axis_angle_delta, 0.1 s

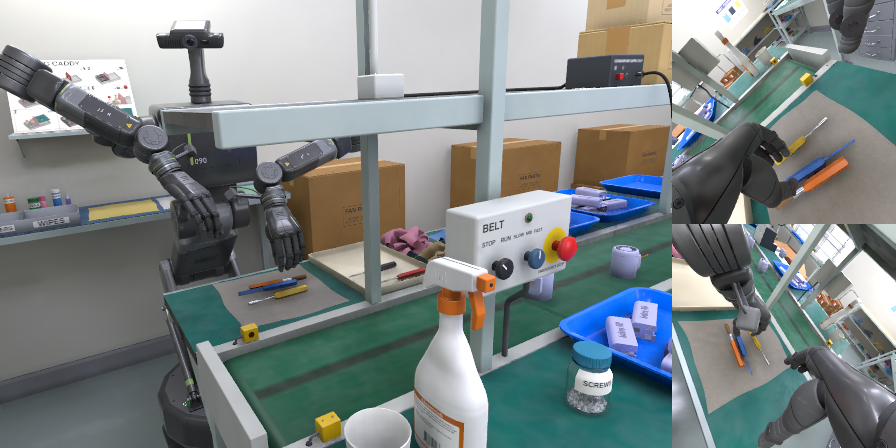R 419 -150 174, 0 0 -100, 86 50 0, 96, tips 15 -12 123, 21 106 124, 4 106 125, -13 107 122, -28 104 102. L 482 20 67, 0 0 -100, -99 13 0, 31, tips 15 -24 124, 21 -70 125, 4 -70 125, -12 -71 121, -28 -73 110. Base. Camera 1483 -398 461, -83 48 -27, 51 86 -5

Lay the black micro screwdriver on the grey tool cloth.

right position: 0.0 0.0 0.0; rotation: -1.00 0.07 -0.02 0.1
left position: 1.2 4.1 0.5; rotation: 0.03 0.04 1.00 1.5; gripper: 3.2; thumb: 0.0 0.0 0.0; index: 0.0 0.0 0.0; middle: 0.0 0.0 0.0; ring: 0.0 0.0 0.0; little: 0.0 0.0 0.0
base: 0.0 0.0 0.0
